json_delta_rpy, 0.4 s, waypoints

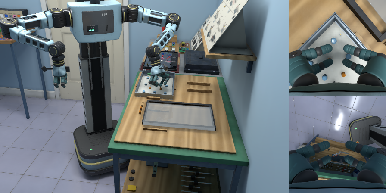R 371 -289 111, -1 -1 -100, -97 26 0, 28, tips 19 -22 109, 19 22 109, -19 23 109, -19 -23 109. L 468 279 59, 39 12 -92, 28 -96 0, 20, tips 19 19 109, 19 -18 109, -19 -19 109, -19 19 109. Base. Camera 1775 -388 777, -81 35 -47, 38 92 2

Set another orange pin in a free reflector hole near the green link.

{"right": {"position": {"x": 1.4, "y": -0.8, "z": -1.0}, "rotation": {"roll": 0.1, "pitch": 0.0, "yaw": 0.0}, "grip": 0.26, "thumb": {"thumb_x": 0.0, "thumb_y": 0.0, "thumb_z": -0.1}, "index": {"index_x": 0.0, "index_y": -0.3, "index_z": -0.2}, "middle": {"middle_x": 0.0, "middle_y": 0.5, "middle_z": 0.6}, "ring": {"ring_x": 0.0, "ring_y": 0.1, "ring_z": 0.1}}, "left": {"position": {"x": 107.8, "y": -126.8, "z": 5.6}, "rotation": {"roll": 0.0, "pitch": 0.1, "yaw": 9.9}, "grip": 0.19, "thumb": {"thumb_x": 0.0, "thumb_y": 0.1, "thumb_z": -0.1}, "index": {"index_x": 0.0, "index_y": -0.2, "index_z": 0.1}, "middle": {"middle_x": 0.0, "middle_y": -0.1, "middle_z": -0.1}, "ring": {"ring_x": 0.0, "ring_y": -0.1, "ring_z": -0.2}}}
